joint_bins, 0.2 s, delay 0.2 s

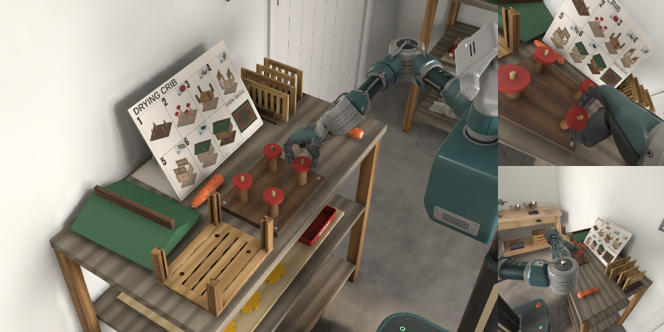R joints 85 32 -91 122 48 -89 90, 487 6 916, 0 1 -100, 100 0 0, 48, tips 15 15 124, 24 78 125, 7 78 125, -10 43 56, -22 42 51. Torso joints 641. Base. Camera -125 1113 2063, 43 -60 -68, -82 -57 -2

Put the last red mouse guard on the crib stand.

134 114 134 107 136 127 119 146 128 127 128 128 129 128 128 129 128 128 128 128 128 128 128 128 128 128 128
